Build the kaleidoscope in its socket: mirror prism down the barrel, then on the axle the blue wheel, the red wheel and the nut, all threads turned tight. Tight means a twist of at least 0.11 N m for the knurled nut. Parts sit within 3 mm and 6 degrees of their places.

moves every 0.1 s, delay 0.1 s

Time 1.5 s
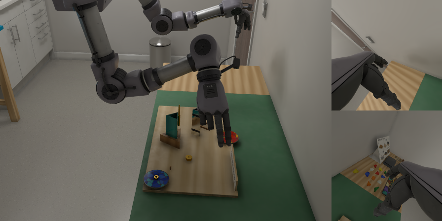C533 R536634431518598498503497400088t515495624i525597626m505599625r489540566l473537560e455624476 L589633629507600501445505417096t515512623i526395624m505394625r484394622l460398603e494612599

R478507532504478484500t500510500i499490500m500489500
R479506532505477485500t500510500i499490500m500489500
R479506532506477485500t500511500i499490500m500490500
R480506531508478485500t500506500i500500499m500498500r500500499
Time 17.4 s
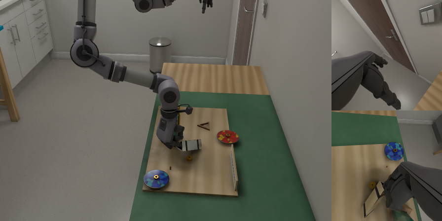C533 R512696496548581532442557442000t521544581i520547624m505544574r489540566l473537559e429613513 L557633729507600502460505409096t515512623i526395624m505394625r484394622l460398603e469612683

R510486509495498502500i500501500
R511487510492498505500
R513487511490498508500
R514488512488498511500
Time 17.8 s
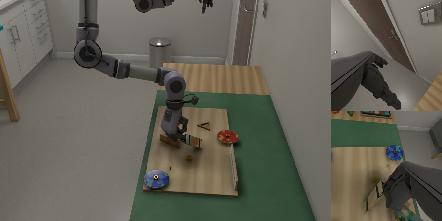C533 R516691499544586527441550436000t521544581i520545624m505544574r489540566l473537559e431615517 L557633729507600503460505409096t515512623i526395624m505394625r484394622l460398603e469612683

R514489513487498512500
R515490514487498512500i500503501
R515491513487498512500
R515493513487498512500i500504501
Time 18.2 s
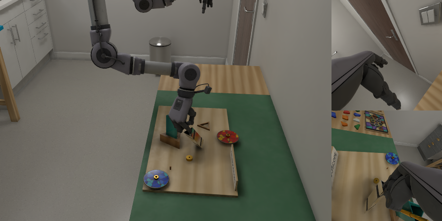C533 R521686504528595512437528428000t521543581i520546624m505544574r489540566l473537559e442621530 L557633729507600503460505409096t515512623i526395624m505394625r484394622l460398603e469612683

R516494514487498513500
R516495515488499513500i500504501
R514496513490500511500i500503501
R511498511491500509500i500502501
